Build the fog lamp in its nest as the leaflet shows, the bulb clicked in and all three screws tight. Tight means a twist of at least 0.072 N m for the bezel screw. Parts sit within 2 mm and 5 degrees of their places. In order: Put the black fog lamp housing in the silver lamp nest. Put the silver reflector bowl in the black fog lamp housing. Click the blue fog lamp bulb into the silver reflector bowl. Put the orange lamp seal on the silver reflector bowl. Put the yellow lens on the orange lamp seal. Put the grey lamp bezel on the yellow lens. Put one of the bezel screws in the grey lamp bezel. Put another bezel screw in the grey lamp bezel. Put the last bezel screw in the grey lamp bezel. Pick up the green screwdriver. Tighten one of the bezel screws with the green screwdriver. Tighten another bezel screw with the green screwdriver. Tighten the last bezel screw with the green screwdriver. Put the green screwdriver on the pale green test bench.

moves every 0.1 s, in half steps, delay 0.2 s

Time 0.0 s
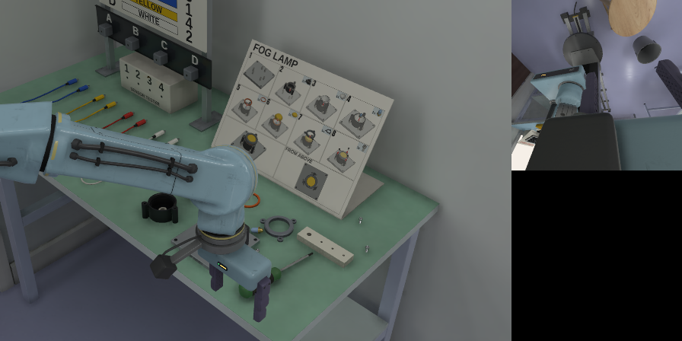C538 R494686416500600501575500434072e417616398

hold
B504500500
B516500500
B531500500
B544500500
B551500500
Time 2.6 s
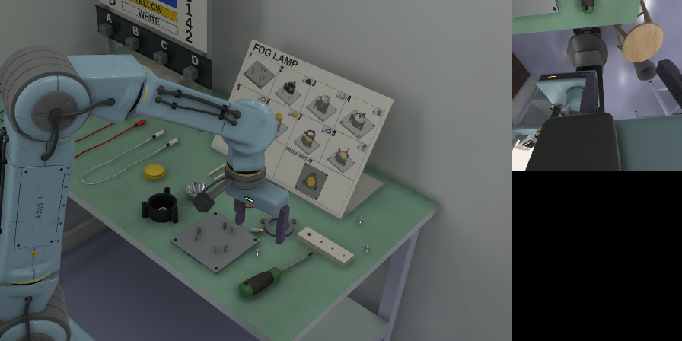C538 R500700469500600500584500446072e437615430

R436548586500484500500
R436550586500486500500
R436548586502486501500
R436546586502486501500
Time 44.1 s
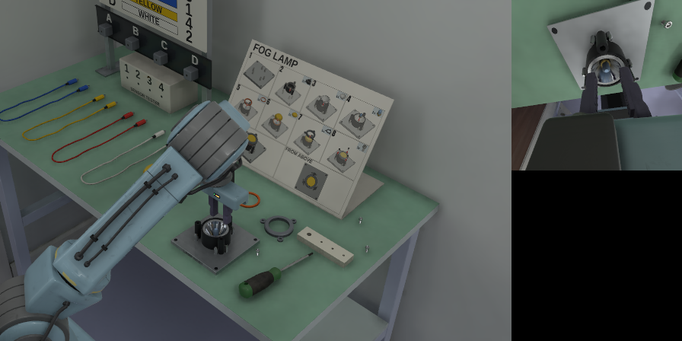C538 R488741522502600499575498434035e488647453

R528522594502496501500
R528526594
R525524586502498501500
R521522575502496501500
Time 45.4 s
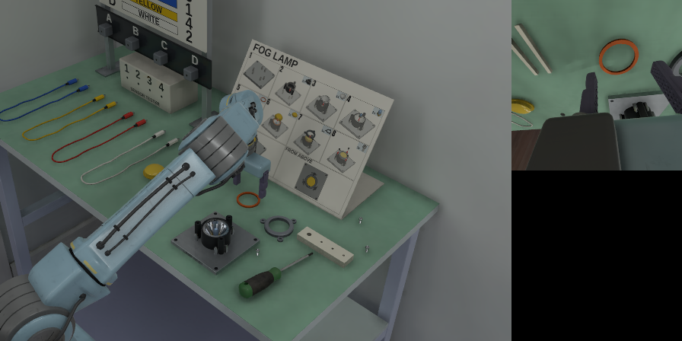C538 R499749559500600500579500438066e488672482

R498524499e509516500
R499530497
R502528496
R504518497
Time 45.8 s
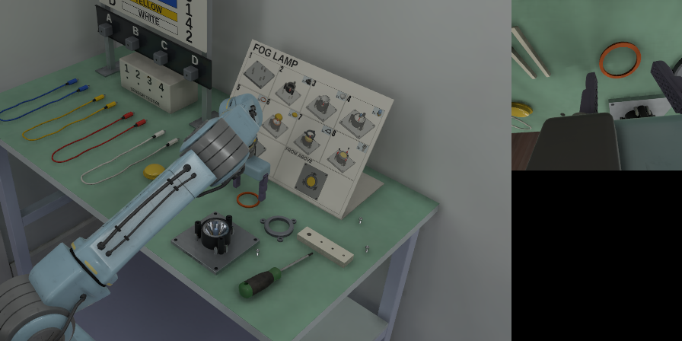C538 R499752559500600500579500438066e489673483

R503510499
R501506498
hold
hold
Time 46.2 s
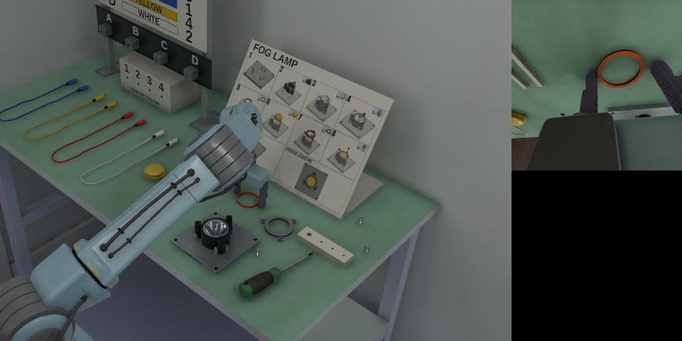C538 R500756558500600500578500438066e490676483

hold
R500500500500500500484
hold
hold
hold
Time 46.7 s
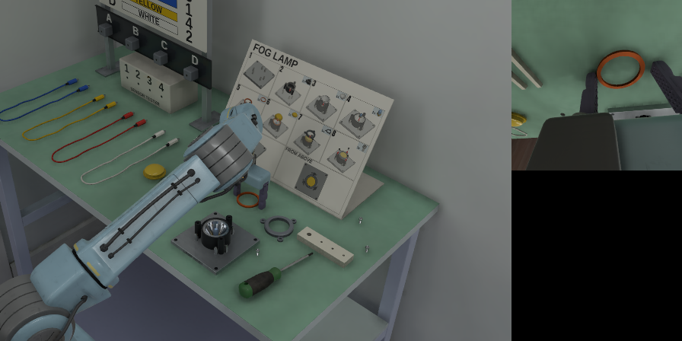C538 R500757558500600500578500438063e490676483

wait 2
R500498500
R500490500500500500490
R499480497
R493468483
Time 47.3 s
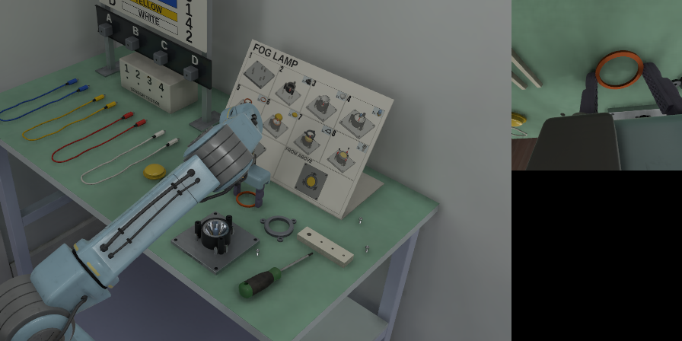C538 R500757558500600500579500438055e490676483

R485456466500502500500
R474450443
R465452421500502500500e501428429
R456460403499504502500e500426418
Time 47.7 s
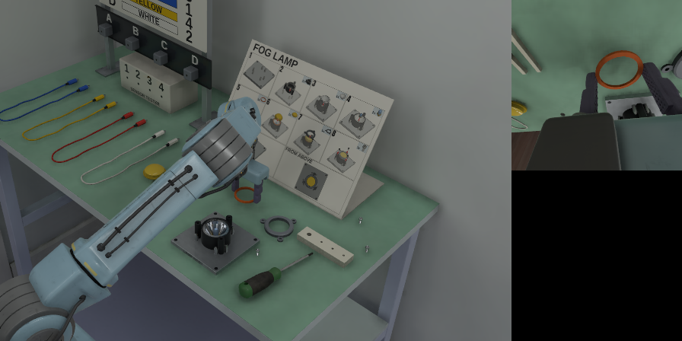C538 R498750554500600500578500437055e490669479

R453470397499506502500e493428419
R456484403e489440428
R462494414497502501500e489454441
R474498440499502502500
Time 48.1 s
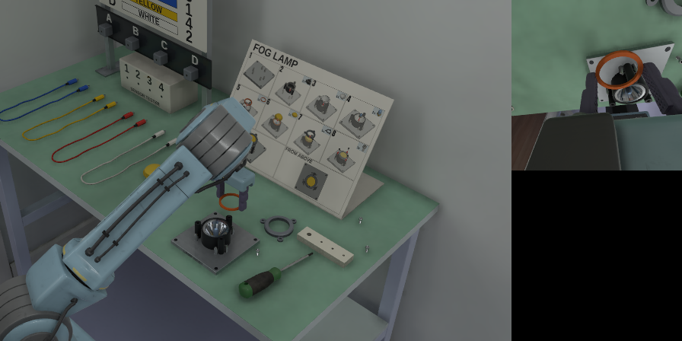C538 R489741534501600500576500435055e489653462

R484498465500502500500
R492500485
hold
hold
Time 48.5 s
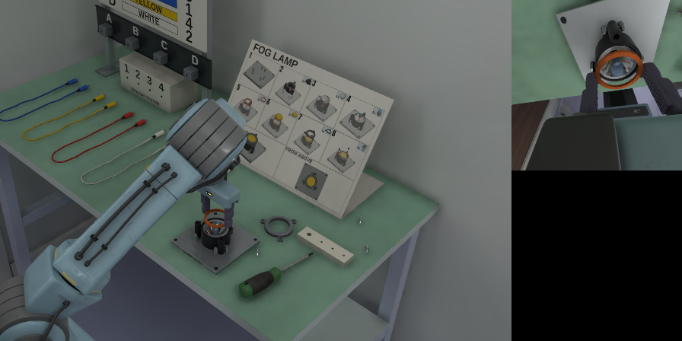C538 R483740521501600500575500434055e487645452

R500506500
R501512498498500499500
R501520498
R500522500
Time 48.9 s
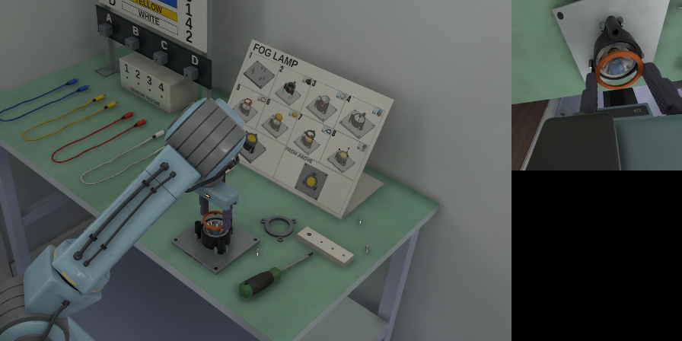C538 R483741520501600499575499434055e486645452

R500518500
R500510500
hold
hold
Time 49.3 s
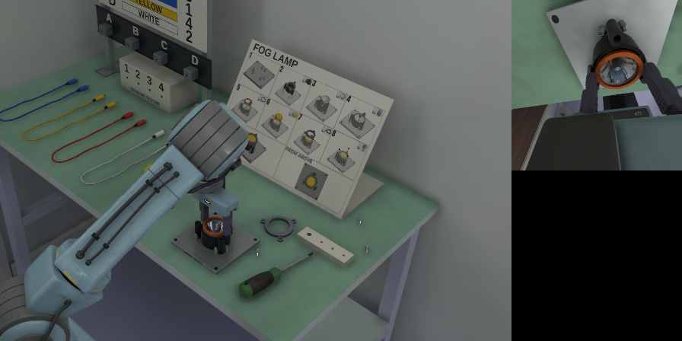C538 R483745520501600499575499434055e488647454

hold
R500500500500500500515
R500500500500500500508
hold
hold
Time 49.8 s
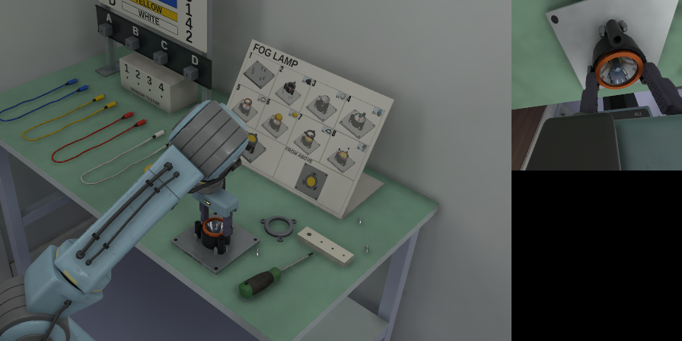C538 R483746520501600499575499434057e488647454

hold
R497500501
R497496501
R499490502
R493482510500498500500
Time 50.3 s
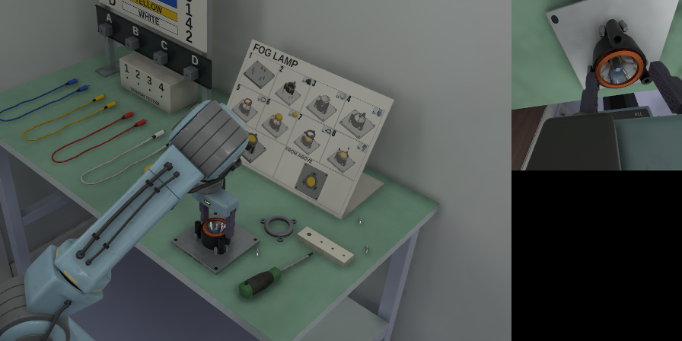C538 R483746520501600499575499434063e488647454

R481478526500496500500
R465482550500494500500e488506534
R450492571500492500500e487520558
R439502588500490500500e480528577
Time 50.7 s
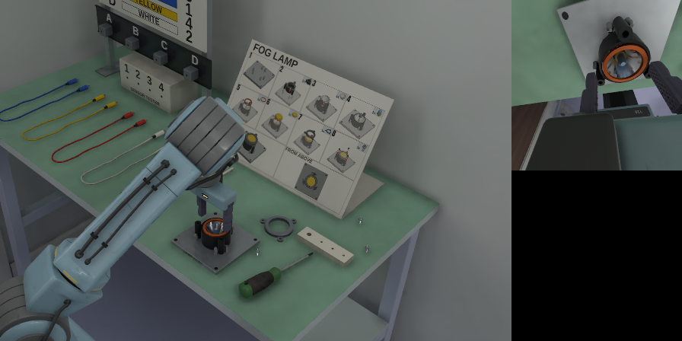C538 R480742523501600499576499435063e486646456

R430508597500488500500e473534587
R428512601500488500500e467542591
R428512601502488501500e461544588
R428512603502488501500e455548587
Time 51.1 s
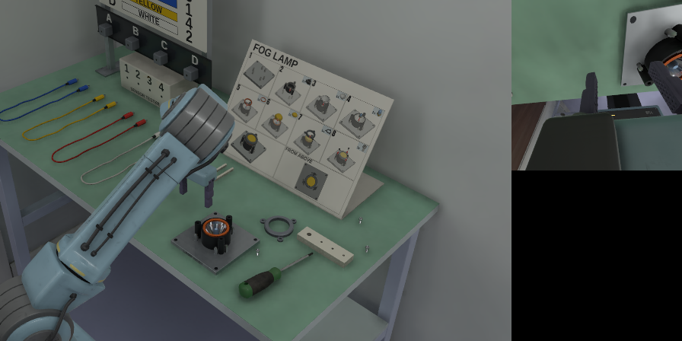C538 R467742541501600499581499441063e481652472

R425514604502486501500e448552588
R431514595502488501500e444552582
R439512584502490501500e444548569
R452510566501492498500e451540554
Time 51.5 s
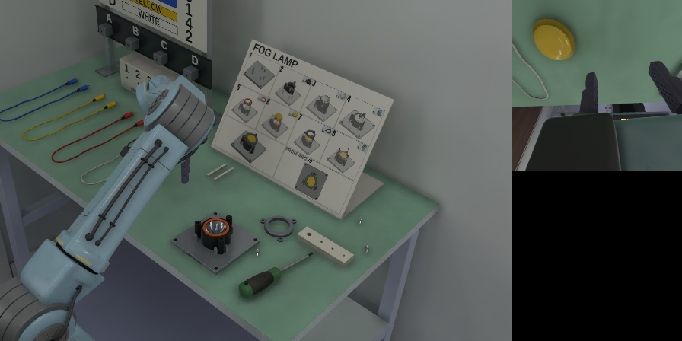C538 R451744564500600499586499449063e472662491

R470506543501494498500
R487502522
R496502509
R499500502
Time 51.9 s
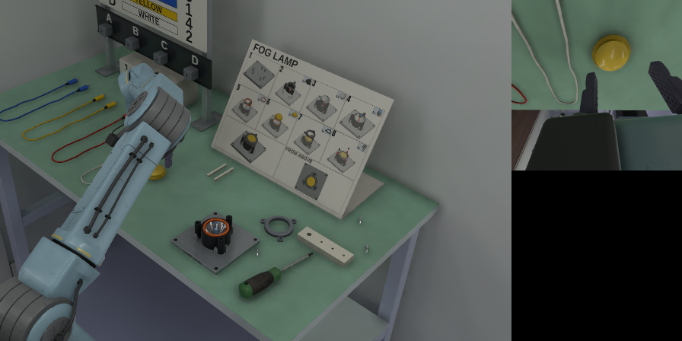C538 R441746578501600499589499455063e461671503

hold
hold
R501506498500500500495
R502514496
R502526496
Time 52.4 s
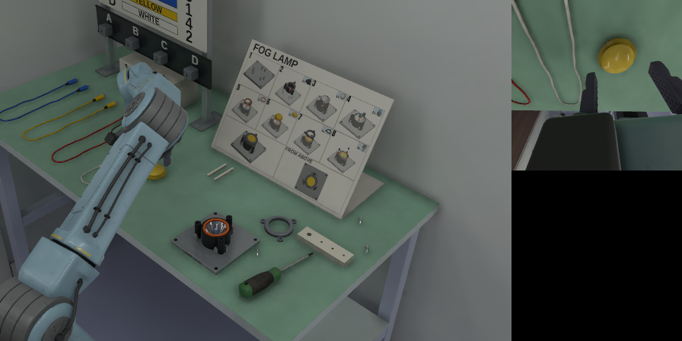C538 R440746580500600500589499455063e460672504

R502532496
R504528497
R504520497
R504512497
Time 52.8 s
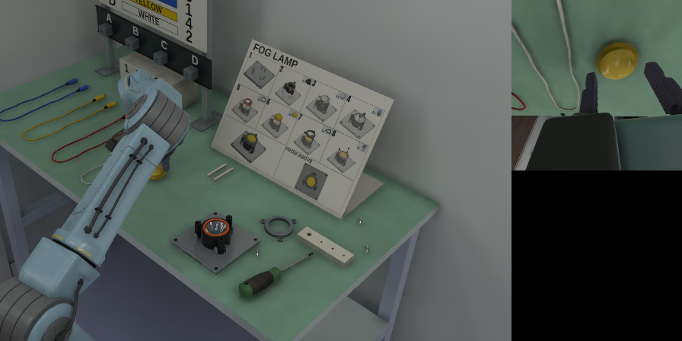C538 R440752579501600500589499455058e461674505

R503506499
hold
hold
hold
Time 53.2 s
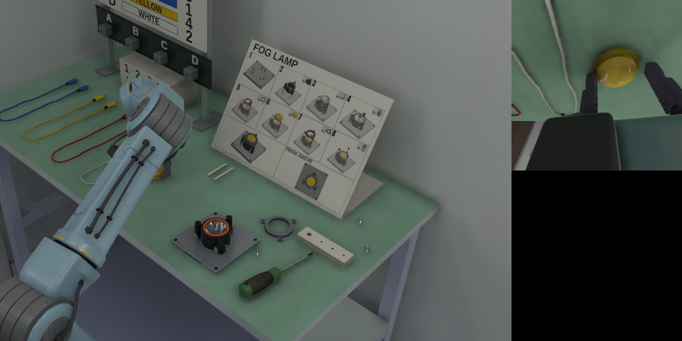C538 R441755578501600500589499455058e462675505

R500500500500500500483
hold
hold
hold
hold
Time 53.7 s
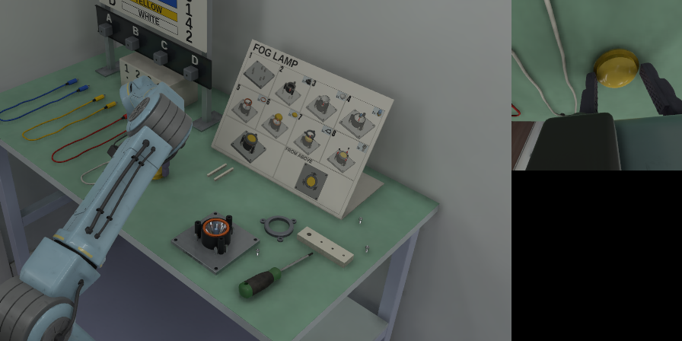C538 R441755578501600500589499455047e462675505

hold
R500500500500500500490
hold
hold
hold
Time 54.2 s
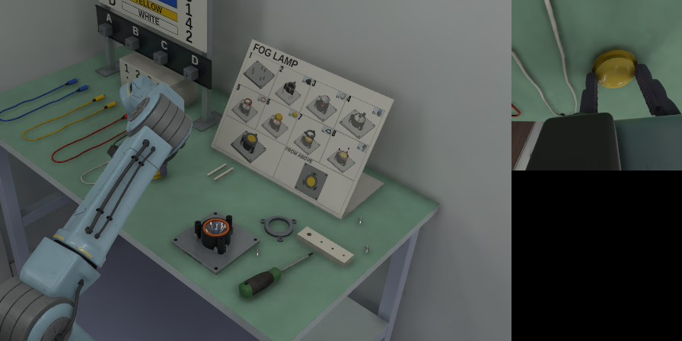C538 R441755578501600500589499455046e462675505

R500496500
R501488498
R507476490
R519466476500504500500
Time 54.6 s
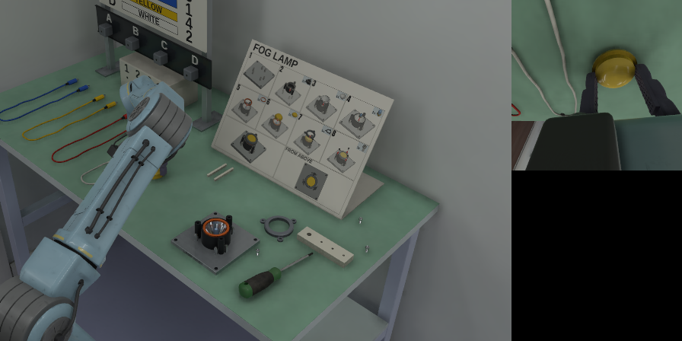C538 R441754578501600500589499455046e462675505

R534462454500506500500
R549466431499508502500e551450436
R563472413499510502500e560450423
R570476403500512500500e556446414
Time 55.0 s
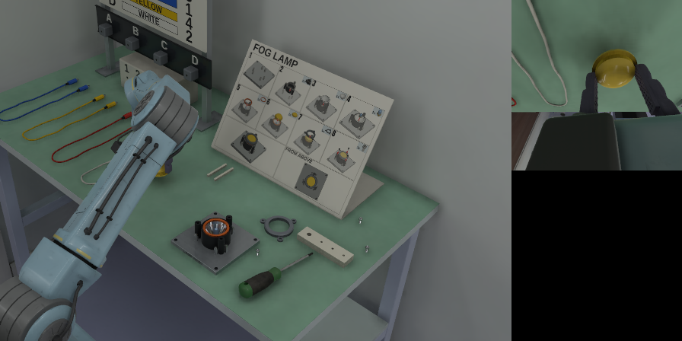C538 R447747571501600500588499452046e465668499

R572478397500512500500e549446408
R574478398500512500500e543450407
R575480396498514499500e537454407
R572484399497512501500
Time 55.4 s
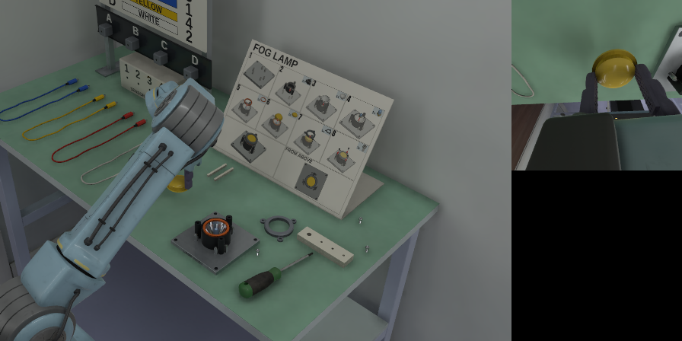C538 R462742549500600500583500444046e478656481

R569490405499510502500
R562492414500510500500
R548494434498508499500e511482441
R530498457498506499500e509492462
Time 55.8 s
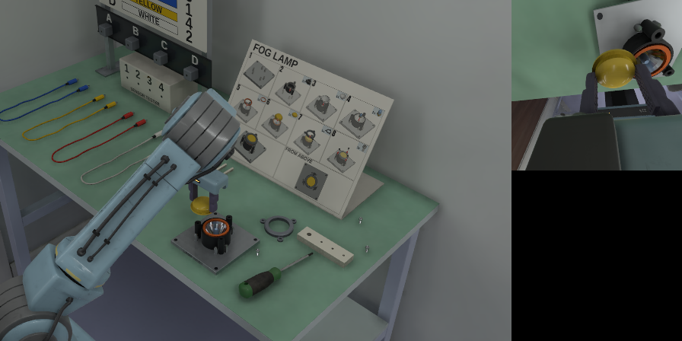C538 R478739527500600500577500437046e484647460

R518500477
R506500492
hold
R500500500
